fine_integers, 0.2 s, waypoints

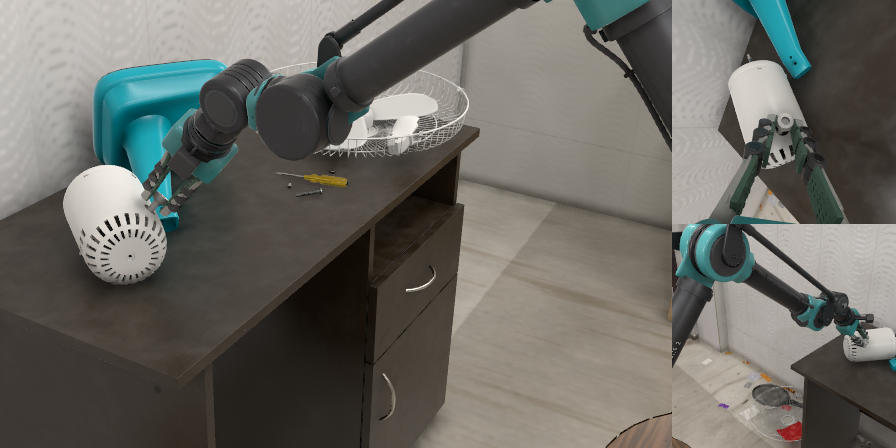R 1064 -100 127, 64 -14 -76, -77 -20 -61, 22. Camera 266 836 712, 43 -78 -46, -87 -49 3
106379,-9989,12690,-20228,17416,-8725,2176

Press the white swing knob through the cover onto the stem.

106653,-9656,12184,-20233,17411,-8710,145
